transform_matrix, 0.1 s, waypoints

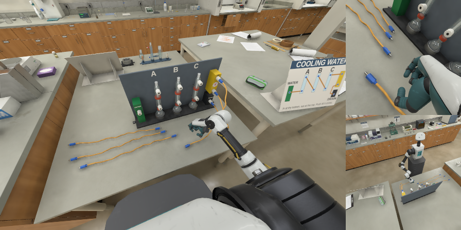R 390 -294 66, -14 13 -98, 90 43 -7, 14, tips 17 27 106, 17 68 108, 6 43 74, -10 40 66, -21 39 60. Base. Head -19 49. Camera 75 -31 708, 61 -22 -77, -33 -94 0
matrix: -0.416 0.898 -0.142 0.390 0.892 0.433 0.129 -0.294 0.177 -0.073 -0.981 0.066; gripper: 0.014; thumb: 0.017 0.027 0.106; index: 0.017 0.068 0.108; middle: 0.006 0.043 0.074; ring: -0.010 0.040 0.066; little: -0.021 0.039 0.060
base: 0.000 0.000 0.000
head: -0.336 0.849

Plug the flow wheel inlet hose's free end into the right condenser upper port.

matrix: -0.304 0.944 -0.125 0.376 0.910 0.327 0.256 -0.276 0.283 -0.036 -0.959 0.061; thumb: 0.018 0.026 0.107; index: 0.017 0.067 0.108; ring: -0.010 0.040 0.065; little: -0.022 0.040 0.059
head: -0.350 0.849
